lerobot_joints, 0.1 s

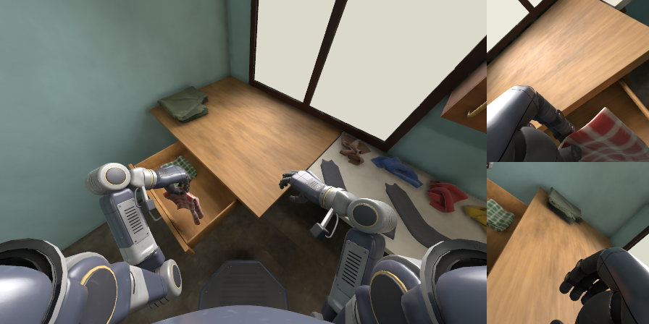R joints 12 -11 7 138 43 -86 -40, 361 -148 923, 28 19 -94, 77 54 34, 31, tips 15 24 124, 21 70 125, 4 70 125, -13 70 121, -28 72 109. L joints 19 11 7 120 39 -110 -50, 386 215 886, 4 -4 -100, -70 71 -6, 0, tips 15 -38 124, 21 -52 126, 8 -53 126, -13 -48 122, -28 -49 109. Torso joints 554. Base. Head 0 52. Camera 107 0 1408, 62 0 -79, 0 -100 0
{"right_j1.pos": 12.2, "right_j2.pos": -10.6, "right_j3.pos": 6.9, "right_j4.pos": 137.7, "right_j5.pos": 43.5, "right_j6.pos": -86.0, "right_j7.pos": -39.6, "right_grip.pos": 33, "right_thumb_x.pos": 14.9, "right_thumb_y.pos": 23.7, "right_thumb_z.pos": 124.4, "right_index_x.pos": 21.2, "right_index_y.pos": 70.2, "right_index_z.pos": 125.4, "right_middle_x.pos": 3.7, "right_middle_y.pos": 70.0, "right_middle_z.pos": 125.4, "right_ring_x.pos": -12.6, "right_ring_y.pos": 70.5, "right_ring_z.pos": 121.4, "right_little_x.pos": -27.7, "right_little_y.pos": 72.4, "right_little_z.pos": 108.8, "left_j1.pos": 18.7, "left_j2.pos": 10.5, "left_j3.pos": 6.7, "left_j4.pos": 120.3, "left_j5.pos": 39.3, "left_j6.pos": -109.7, "left_j7.pos": -49.9, "left_grip.pos": 0, "left_thumb_x.pos": 15.4, "left_thumb_y.pos": -37.9, "left_thumb_z.pos": 123.7, "left_index_x.pos": 21.3, "left_index_y.pos": -51.9, "left_index_z.pos": 126.0, "left_middle_x.pos": 7.6, "left_middle_y.pos": -52.6, "left_middle_z.pos": 126.1, "left_ring_x.pos": -13.0, "left_ring_y.pos": -47.9, "left_ring_z.pos": 121.6, "left_little_x.pos": -28.0, "left_little_y.pos": -48.9, "left_little_z.pos": 109.2, "t1.pos": 553.6, "forward.pos": 0.0, "left.pos": 0.0, "turn_left.pos": 0.0, "pan.pos": 0.1, "tilt.pos": 51.9}

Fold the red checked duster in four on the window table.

{"right_j1.pos": 12.2, "right_j2.pos": -10.5, "right_j3.pos": 6.9, "right_j4.pos": 137.7, "right_j5.pos": 43.5, "right_j6.pos": -86.0, "right_j7.pos": -39.6, "right_grip.pos": 33, "right_thumb_x.pos": 15.0, "right_thumb_y.pos": 22.9, "right_thumb_z.pos": 124.5, "right_index_x.pos": 21.3, "right_index_y.pos": 70.4, "right_index_z.pos": 125.5, "right_middle_x.pos": 3.7, "right_middle_y.pos": 70.2, "right_middle_z.pos": 125.5, "right_ring_x.pos": -12.6, "right_ring_y.pos": 70.1, "right_ring_z.pos": 121.5, "right_little_x.pos": -27.7, "right_little_y.pos": 72.5, "right_little_z.pos": 108.8, "left_j1.pos": 20.4, "left_j2.pos": 6.2, "left_j3.pos": 7.9, "left_j4.pos": 119.4, "left_j5.pos": 39.3, "left_j6.pos": -107.4, "left_j7.pos": -55.3, "left_grip.pos": 0, "left_thumb_x.pos": 20.4, "left_thumb_y.pos": -74.0, "left_thumb_z.pos": 104.5, "left_index_x.pos": 18.8, "left_index_y.pos": -29.2, "left_index_z.pos": 114.9, "left_middle_x.pos": 5.0, "left_middle_y.pos": -40.4, "left_middle_z.pos": 119.5, "left_ring_x.pos": -12.9, "left_ring_y.pos": -47.4, "left_ring_z.pos": 121.3, "left_little_x.pos": -27.8, "left_little_y.pos": -49.6, "left_little_z.pos": 109.2, "t1.pos": 553.6, "forward.pos": 0.0, "left.pos": 0.0, "turn_left.pos": 0.0, "pan.pos": 0.1, "tilt.pos": 51.9}
